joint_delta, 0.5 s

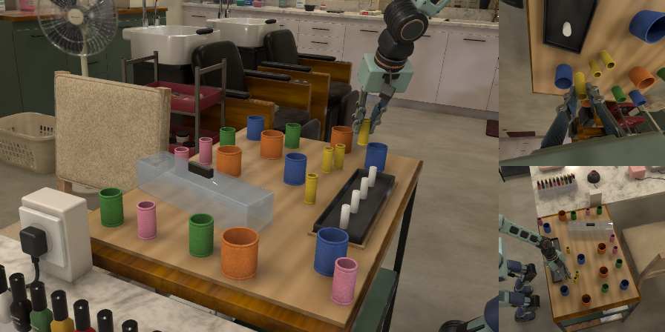R joints 35 16 22 129 -61 28 95, 448 -198 130, 26 -39 -89, 84 55 0, 22. Torso joints 306. Base. Camera 231 885 443, 40 -84 -37, -90 -44 4

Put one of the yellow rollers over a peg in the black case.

R406457523574516558668478
